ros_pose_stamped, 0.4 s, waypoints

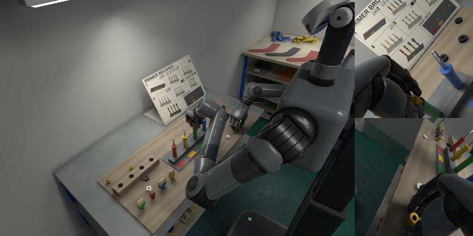R 348 -230 31, 0 0 -100, 26 97 0, 22, tips 17 29 123, 25 67 124, 6 67 124, -13 40 66. L 498 -16 131, 5 -1 -100, -90 44 -5, 13, tips 16 -31 123, 25 -61 124, 6 -61 124, -14 -43 56. Camera 38 711 875, 48 -61 -63, -81 -58 -6
right_pose: {position: {x: 0.3485, y: -0.2297, z: 0.0306}, orientation: {x: 0.131, y: 0.991, z: 0.001, w: 0.001}}
right_gripper: {position: 0.0218}
right_thumb: {thumb_x: 0.0172, thumb_y: 0.0287, thumb_z: 0.1229}
right_index: {index_x: 0.0253, index_y: 0.0667, index_z: 0.1243}
right_middle: {middle_x: 0.0056, middle_y: 0.0673, middle_z: 0.1240}
right_ring: {ring_x: -0.0131, ring_y: 0.0402, ring_z: 0.0663}
left_pose: {position: {x: 0.4983, y: -0.0161, z: 0.1315}, orientation: {x: -0.531, y: 0.847, z: -0.016, w: 0.019}}
left_gripper: {position: 0.0129}
left_thumb: {thumb_x: 0.0164, thumb_y: -0.0314, thumb_z: 0.1234}
left_index: {index_x: 0.0248, index_y: -0.0611, index_z: 0.1245}
left_middle: {middle_x: 0.0056, middle_y: -0.0606, middle_z: 0.1244}
left_ring: {ring_x: -0.0135, ring_y: -0.0426, ring_z: 0.0562}

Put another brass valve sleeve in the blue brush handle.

right_pose: {position: {x: 0.3486, y: -0.2296, z: 0.0310}, orientation: {x: 0.131, y: 0.991, z: 0.001, w: 0.002}}
right_gripper: {position: 0.0125}
right_thumb: {thumb_x: 0.0168, thumb_y: 0.0324, thumb_z: 0.1234}
right_index: {index_x: 0.0252, index_y: 0.0611, index_z: 0.1245}
right_middle: {middle_x: 0.0056, middle_y: 0.0602, middle_z: 0.1245}
right_ring: {ring_x: -0.0131, ring_y: 0.0402, ring_z: 0.0675}
left_pose: {position: {x: 0.4998, y: -0.0141, z: 0.1597}, orientation: {x: -0.533, y: 0.846, z: -0.016, w: 0.019}}
left_gripper: {position: 0.0234}
left_thumb: {thumb_x: 0.0163, thumb_y: -0.0255, thumb_z: 0.1234}
left_index: {index_x: 0.0254, index_y: -0.0680, index_z: 0.1245}
left_middle: {middle_x: 0.0056, middle_y: -0.0675, middle_z: 0.1244}
left_ring: {ring_x: -0.0135, ring_y: -0.0395, ring_z: 0.0632}
